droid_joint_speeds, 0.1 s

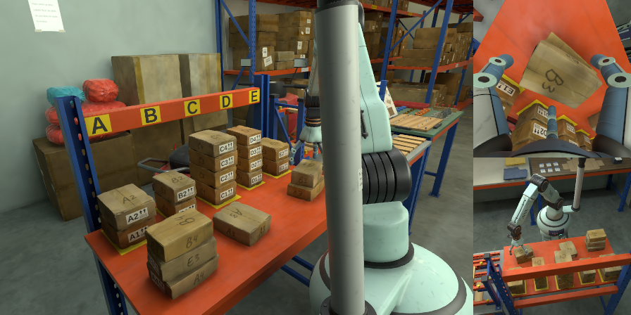R joints 45 22 107 9 45 -159, 317 -332 118, -1 0 -100, -31 95 0, 131, tips 0 -73 146, 64 36 146, -64 37 146. Torso joints 239. Base. Camera -238 573 545, 68 -63 -37, -68 -73 -2

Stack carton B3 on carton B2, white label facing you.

[-0.02, 0.13, 0.05, 0.03, -0.19, -0.02, 0.13, 0.000, 0.000, 0.000, -0.011, -0.015, 0.000, 0.018, -0.014, -0.003, 0.000, 0.000, 0.000, 0.00]
